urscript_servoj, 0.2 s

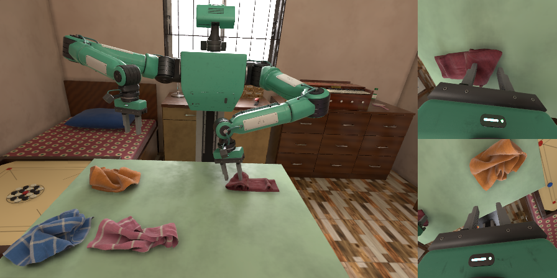R joints 121 62 -122 121 -80 79 -106, 483 -312 984, 1 0 -100, -34 -94 0, 41. L joints 83 23 -104 104 72 -89 63, 532 88 817, 10 25 -96, -34 -90 -27, 48. Torso joints 605. Base. Camera 1306 -35 1320, -92 2 -40, 0 100 4
servoj([2.1136, 1.0817, -2.1328, 2.1170, -1.4039, 1.3788, -1.8457]) # right
rq_move(161) # right
servoj([1.4499, 0.4035, -1.8101, 1.8092, 1.2553, -1.5611, 1.1027]) # left
rq_move(145) # left
set_torso([0.605])
set_base([0.000, 0.000, 0.0000])

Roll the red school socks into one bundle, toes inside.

servoj([1.4281, 0.4006, -1.8203, 1.7954, 1.2334, -1.5457, 1.1007]) # left
set_base([0.000, 0.000, 0.0001])
